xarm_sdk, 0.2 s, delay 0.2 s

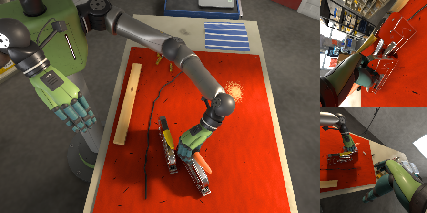R 539 1 367, 0 0 -100, 92 40 0, 96, tips 15 -12 123, 21 106 124, 4 106 125, -13 107 122, -28 104 102. L 700 288 89, 38 -9 -92, 24 97 0, 18, tips 20 -33 123, 18 -67 125, 4 -65 125, -12 -62 121, -28 -62 109. Camera 952 27 893, -50 27 -82, 47 88 0
right.set_servo_cartesian([538.5, 0.8, 367.3, -180.0, 0.0, 113.5])
right.set_gripper_position(850)
right.move_thumb(14.9, -12.0, 123.1)
right.move_index(21.1, 105.6, 124.2)
right.move_middle(3.9, 106.3, 125.3)
right.move_ring(-12.6, 106.7, 121.6)
right.move_little(-28.2, 104.3, 102.2)
left.set_servo_cartesian([700.4, 288.0, 89.3, -179.9, 23.2, 166.4])
left.set_gripper_position(156)
left.move_thumb(19.6, -33.5, 123.3)
left.move_index(18.2, -67.3, 125.2)
left.move_middle(4.3, -64.9, 124.7)
left.move_ring(-12.3, -61.8, 120.6)
left.move_little(-27.5, -62.4, 109.3)

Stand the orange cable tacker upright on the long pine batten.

right.set_servo_cartesian([537.6, 0.1, 367.8, -180.0, 0.0, 113.4])
left.set_servo_cartesian([700.9, 286.7, 183.9, -179.8, 23.5, 166.5])
left.set_gripper_position(18)
left.move_thumb(18.8, -71.8, 102.3)
left.move_index(19.7, -39.5, 114.3)
left.move_middle(4.9, -53.4, 119.8)
left.move_ring(-11.8, -58.3, 119.3)
left.move_little(-27.6, -62.0, 109.3)
